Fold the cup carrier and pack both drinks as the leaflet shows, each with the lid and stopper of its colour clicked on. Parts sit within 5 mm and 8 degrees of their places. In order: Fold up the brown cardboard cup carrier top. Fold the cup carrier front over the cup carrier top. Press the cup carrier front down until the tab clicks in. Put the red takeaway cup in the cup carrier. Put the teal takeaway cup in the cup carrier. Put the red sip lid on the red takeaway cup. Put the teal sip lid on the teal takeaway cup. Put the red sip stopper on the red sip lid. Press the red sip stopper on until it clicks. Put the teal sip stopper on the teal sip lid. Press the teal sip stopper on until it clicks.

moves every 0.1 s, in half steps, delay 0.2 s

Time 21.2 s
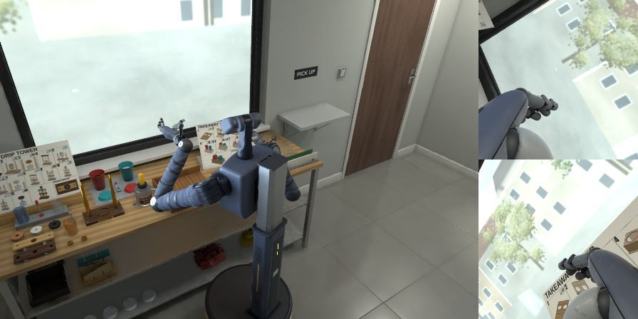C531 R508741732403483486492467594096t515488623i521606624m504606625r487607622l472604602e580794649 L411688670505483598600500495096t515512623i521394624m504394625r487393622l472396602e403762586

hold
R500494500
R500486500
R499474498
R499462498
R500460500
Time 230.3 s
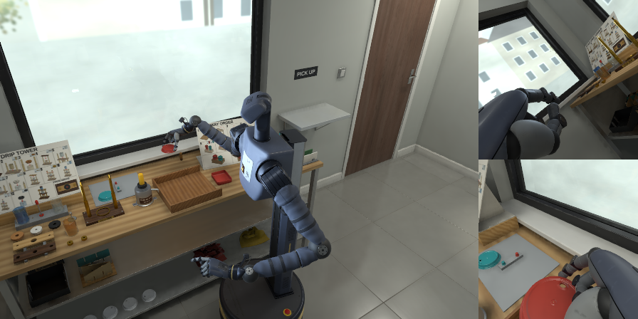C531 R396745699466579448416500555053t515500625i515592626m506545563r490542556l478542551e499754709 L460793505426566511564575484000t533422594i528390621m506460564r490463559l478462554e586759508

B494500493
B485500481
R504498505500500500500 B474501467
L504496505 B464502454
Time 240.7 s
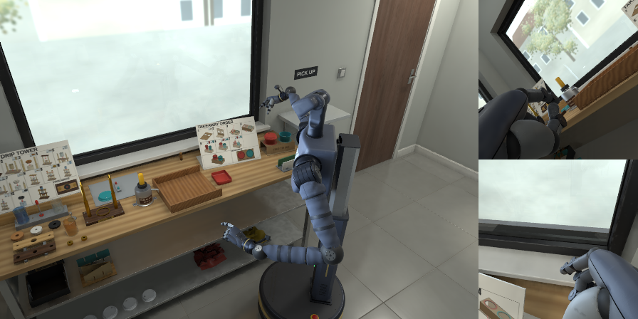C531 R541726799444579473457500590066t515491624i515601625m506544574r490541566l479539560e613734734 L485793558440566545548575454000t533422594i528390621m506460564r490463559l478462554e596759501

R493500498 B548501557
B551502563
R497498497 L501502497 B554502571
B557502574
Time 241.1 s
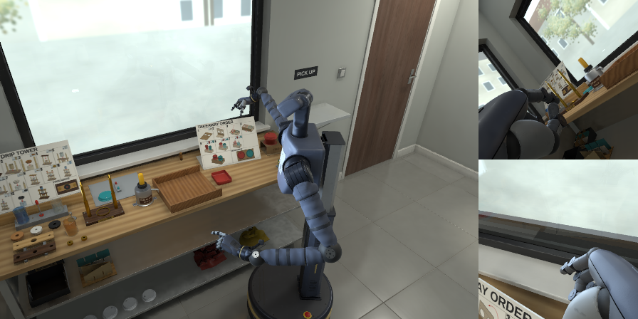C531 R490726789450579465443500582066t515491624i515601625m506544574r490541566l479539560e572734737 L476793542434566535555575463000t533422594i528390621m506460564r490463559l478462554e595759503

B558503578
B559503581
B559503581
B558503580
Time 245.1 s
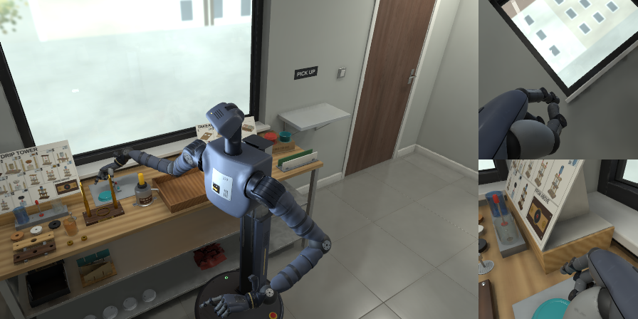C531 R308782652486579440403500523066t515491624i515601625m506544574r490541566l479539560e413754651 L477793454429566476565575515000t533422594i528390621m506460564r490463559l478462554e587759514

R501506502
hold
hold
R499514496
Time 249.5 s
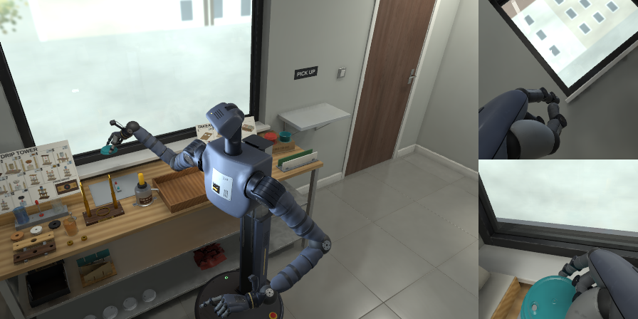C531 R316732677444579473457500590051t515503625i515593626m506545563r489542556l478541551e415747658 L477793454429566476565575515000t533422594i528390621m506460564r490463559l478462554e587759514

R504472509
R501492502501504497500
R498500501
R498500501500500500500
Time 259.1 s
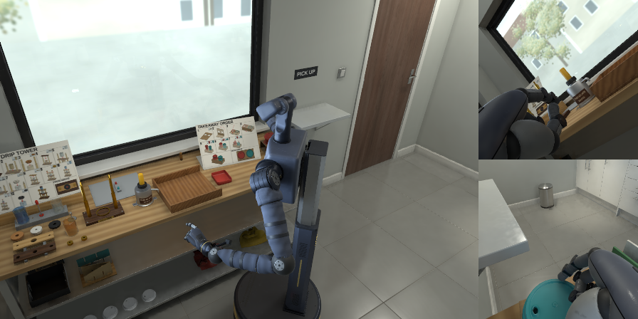C531 R586770807516579560597500474046t515505625i515589625m506543574r490540565l479539557e581749711 L442793558447566553542575449000t533422594i528390621m506460564r490463559l478462554e545759487

Ri500511499l500500501
Ri500503500
Rt500498500
hold
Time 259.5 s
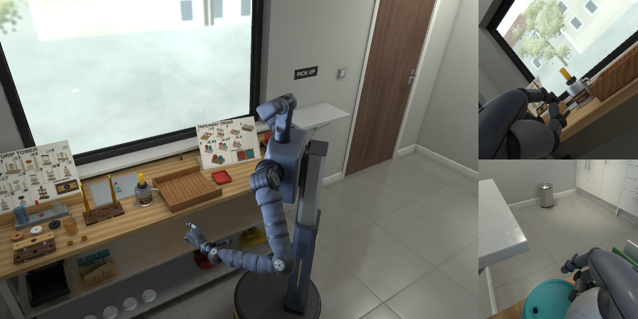C531 R586770807516579559597500474066t515493624i515604624m506543574r490540566l479539559e581749711 L442793558447566553542575449000t533422594i528390621m506460564r490463559l478462554e545759487

hold
hold
hold
hold
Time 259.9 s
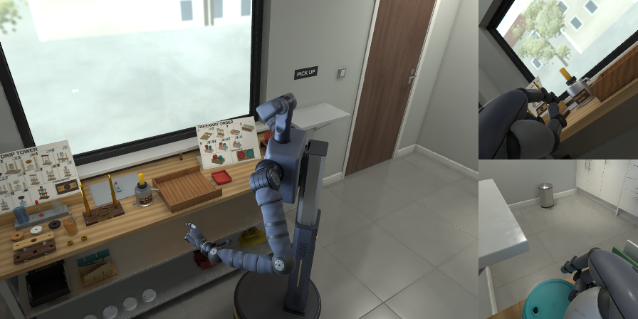C531 R586770807516579559597500474067t515490624i515603625m506543574r490540566l479539559e581749711 L442793558447566553542575449000t533422594i528390621m506460564r490463559l478462554e545759487

hold
hold
hold
R500502500
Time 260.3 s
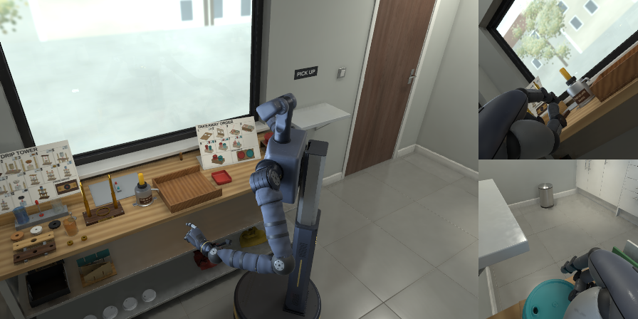C531 R586770807516579560597500474067t515491624i515603625m506543574r490540566l479539559e581748711 L442793559447566553542575449000t533422594i528390621m506460564r490463559l478462554e545759487

R500506500
R500512500
R503512501
R503510501
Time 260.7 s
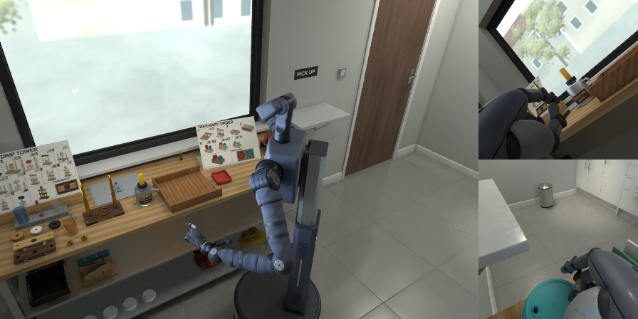C531 R586771807516579559597500474067t515491624i515603625m506543574r490540566l479539559e581749711 L442793559447566553542575449000t533422594i528390621m506460564r490463559l478462554e545759487

hold
hold
hold
R501500497
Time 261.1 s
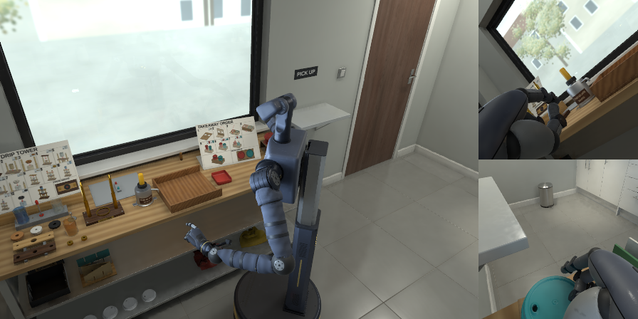C531 R587773807516579559597500474067t515491624i515603625m506543574r490540566l479539559e581749711 L442793559447566553542575449000t533422594i528390621m506460564r490463559l478462554e545759487

R505500496
hold
hold
hold
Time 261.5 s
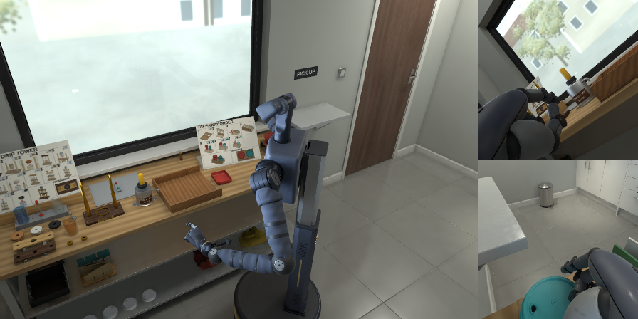C531 R587773807516579559597500474067t515491624i515603625m506543574r490540566l479539559e581749711 L442793559447566553542575449000t533422594i528390621m506460564r490463559l478462554e545759487

Rt500510501i500490501
Rt500513501i500487501
Rt500510500i500491500
Rt500501501i500500501m500500499
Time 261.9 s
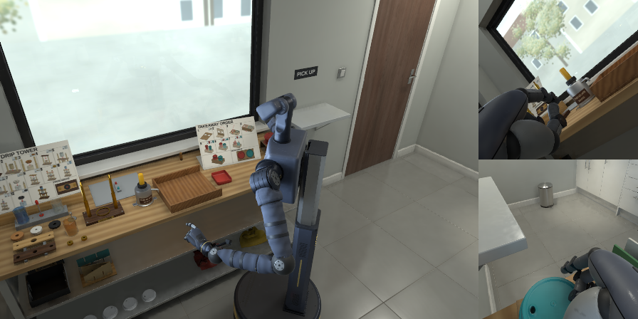C531 R587773807516579559597500474064t515493624i515600625m506543574r490540566l479539559e582750710 L442793558447566553542575449000t533422594i528390621m506460564r490463559l478462554e545759487

Rt500504502i500497502m500500497r500500498l500501498
Rt500506502i501495502r500500497l501500497
R501498497t500510500i501492500m500500497r500500497l501500497
R502496499t500510500i501492500m500500497r500500497l501501498
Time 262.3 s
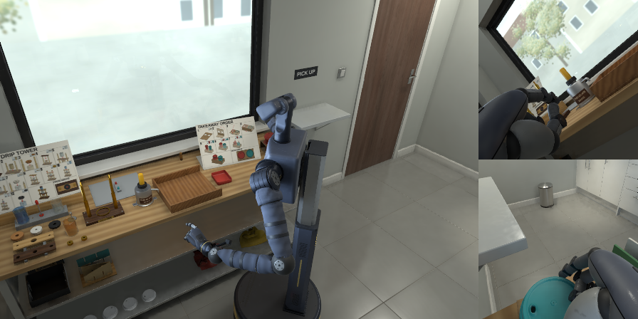C531 R587773807516579560597500474055t515498625i515593627m506543573r490540565l479539559e582749710 L442793558447566553542575449000t533422594i528390621m506460564r490463559l478462554e545759487

R502494499t500511500i500491500m500500497r500500497l501501498
R501494497i500490501m500500497l500500498
R503496497m500500497r500500497l500500498
R503500497i500489500m500500497l500500498
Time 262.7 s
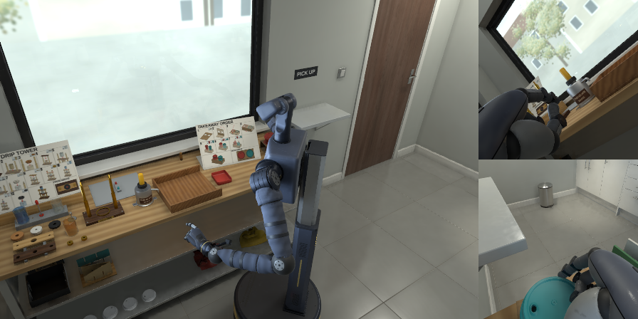C531 R588772807516579559597500474052t515501625i515592626m506543569r490540562l479540555e582749710 L442793559447566553542575449000t533422594i528390621m506460564r490463559l478462554e545759487

R502504499t500511501i500490500m501500497r500501497l500501498
R502508499
R499508498m500501498l500501499
Ri500492501m500501498r500501499l500501499
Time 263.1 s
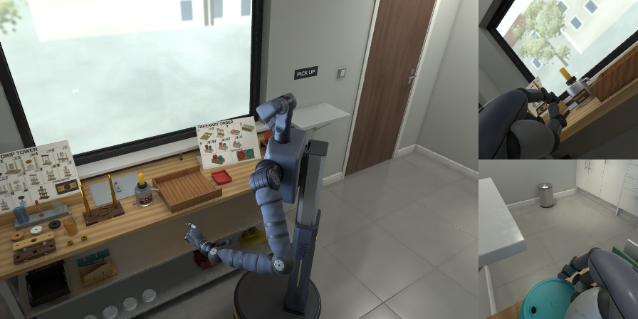C531 R588772806516579560597500474051t516500625i515590626m506543566r490540559l479540553e582750710 L442793559447566553542575449000t533422594i528390621m506460564r490463559l478462554e545759487

hold
hold
Rm500501499r499501499
Rt499506500i500495500r500501500
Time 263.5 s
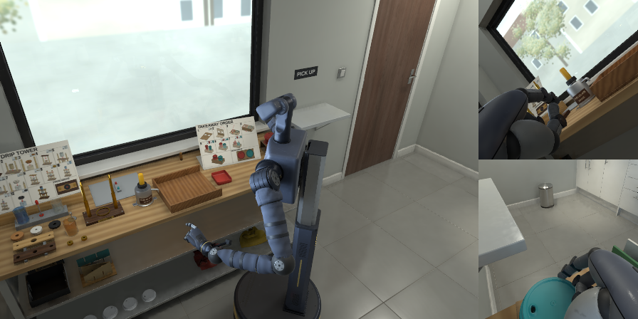C531 R588772806516578560597500475052t517500625i515591626m507544563r490541557l478541551e582750710 L442793558447566553542575449000t533422594i528390621m506460564r490463559l478462554e545759487

Rt500499500i500499500m500500501r500499500
R502504499t500498500i500502500m500499501r500499500
Rt500498500i500503500
R500500500t499498500i500504500
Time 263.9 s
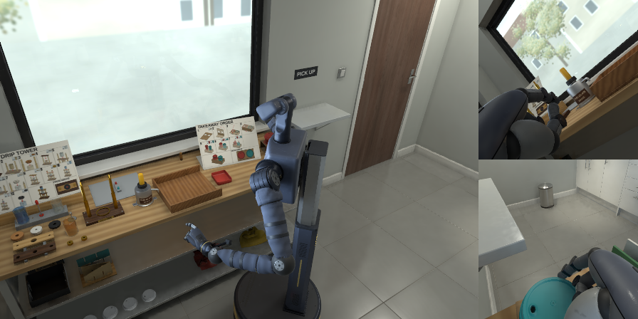C531 R588772806516579560597500474053t517499625i516591626m507545563r490542557l478541551e582750710 L442793558447566553542575449000t533422594i528390621m506460564r490463559l478462554e545759487

R500498500t499496500i500506500m500499502r500500502l500499501
Rt498495499i500507499m500500506r500500504l501497503
Rm500499507r500499503l500498505
Ri500503499m500500506r500499506l500499503
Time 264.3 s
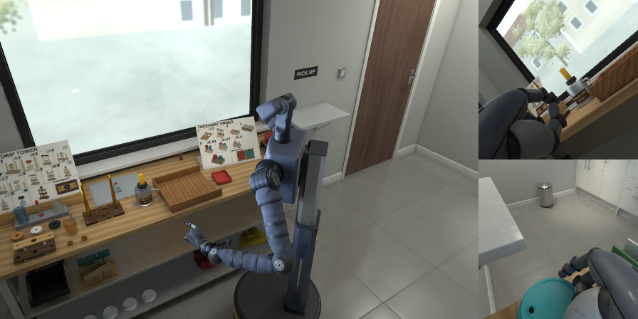C531 R588773806516579559597500474060t517495625i515596626m507544564r490541557l478541551e582750710 L442793559447566553542575449000t533422594i528390621m506460564r490463559l478462554e545759487

Rm500500505l500500502
Ri500502499r500500504l501500502
R500494500
R500488500r500500502
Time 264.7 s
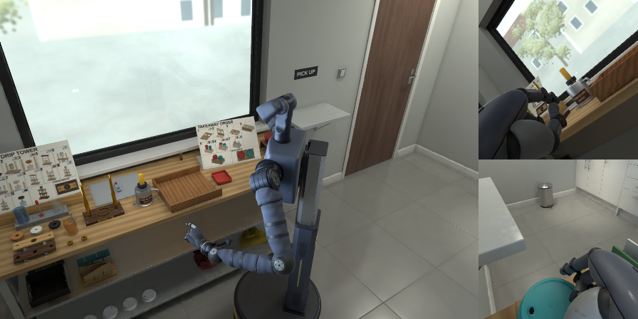C531 R588772806516579559597500474065t515492624i515599626m507543572r490540563l478539556e582750710 L442793559447566553542575449000t533422594i528390621m506460564r490463559l478462554e545759487

R499476496l500500502
R494460489500498500500m500500501
R486448486500490500500t500510500i500495499l500500502
R475444486500480500500t500514500i500492499e522496496
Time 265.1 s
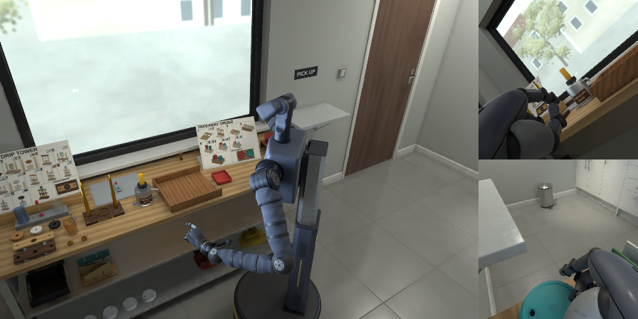C531 R588770806516579559597500474064t515491624i515598626m507544574r490540566l479539558e582749710 L442793559447566553542575449000t533422594i528390621m506460564r490463559l478462554e545759487

R468444489499470498500t500513500
R463444493499464498500t500513500i500490499
R459448494498462501500t500514500i500487500
R457448495498462501500t500513500i500486500
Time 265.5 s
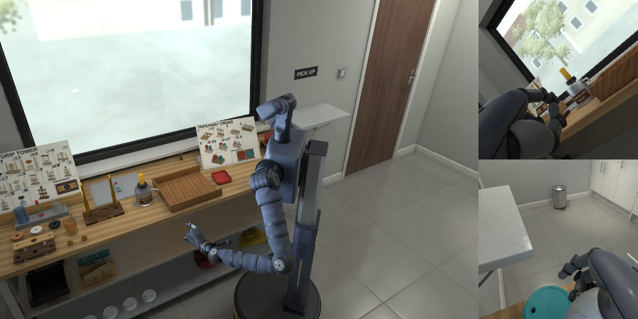C531 R583758803507579561599500488048t515504624i515591625m507544574r490540566l479539560e586749709 L442793558447566553542575449000t533422594i528390621m506460564r490463559l478462554e545759487

R457446495500462500500t500511500i500487500
R457446495500462500500t500509500i500488500e514486503
R457448495500462500500t500507500i500496500e515484505
R458448497499460498500t500502500i500496500
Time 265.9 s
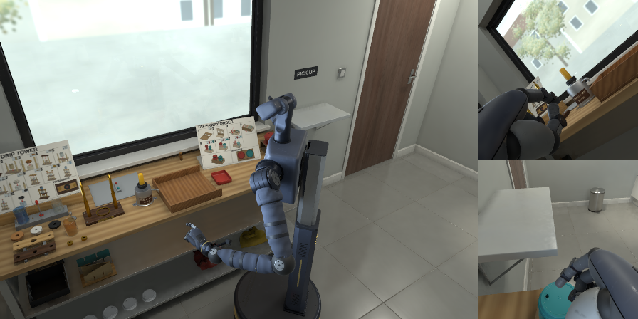C531 R573746802490579560599500517025t515519624i515575625m507544574r490540566l479539560e589748709 L442793559447566553542575449000t533422594i528390621m506460564r490463559l478462554e545759487

R458446497499460498500t500502500
R458446497498462501500i500496500m500500499
R457446495498462501500t500502500i500499500m499500500
R457446495500462500500t500504499i500497499r500500499
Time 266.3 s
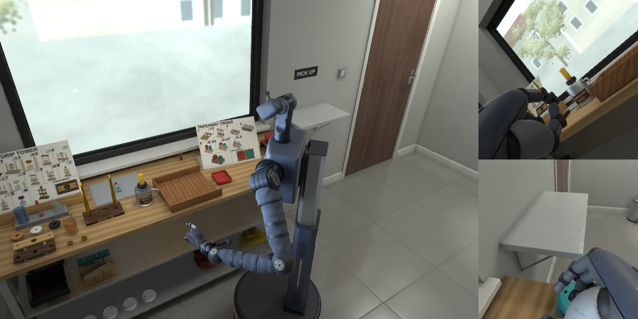C531 R563735801474580554589499545016t515524624i516569625m507544574r490540566l479539560e591744710 L442793559447566553542575449000t533422594i528390621m506460564r490463559l478462554e545759487

R461452498500464500500t499500500i500501500r500501500
R468460499500470500500t500500501i499501500e501476515
R478472498500480500500t500499501
R490486497500490500500
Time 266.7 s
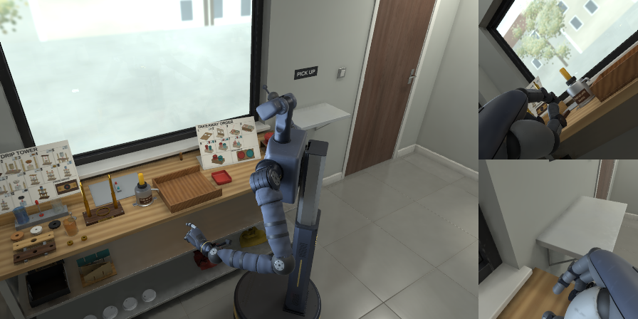C531 R553723800460580544573499568012t515527624i516566625m506543574r490540566l479539560e590740714 L442793558447566553542575449000t533422594i528390621m506460564r490463559l478462554e545759487

hold
R498498501
hold
R500500500
